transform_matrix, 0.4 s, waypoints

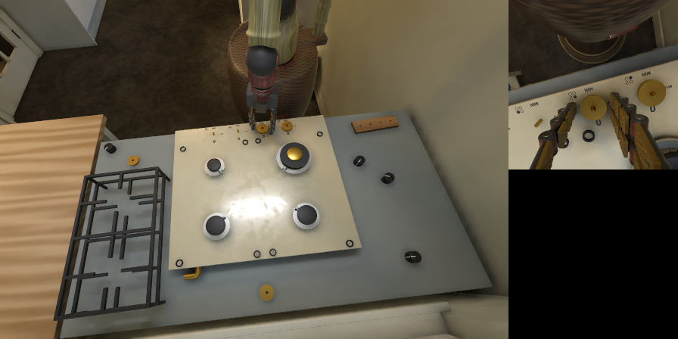R 299 -98 68, 0 0 -100, 30 95 0, 53. Base. Camera 781 -193 747, -42 5 -91, 18 98 -4
matrix: -0.953 0.302 0.002 0.299 0.302 0.953 -0.002 -0.098 -0.002 -0.001 -1.000 0.068; gripper: 0.053
base: 0.000 0.000 0.000

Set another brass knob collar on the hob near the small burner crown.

matrix: -0.954 0.301 -0.003 0.293 0.301 0.954 -0.001 -0.128 0.002 -0.002 -1.000 0.108; gripper: 0.058
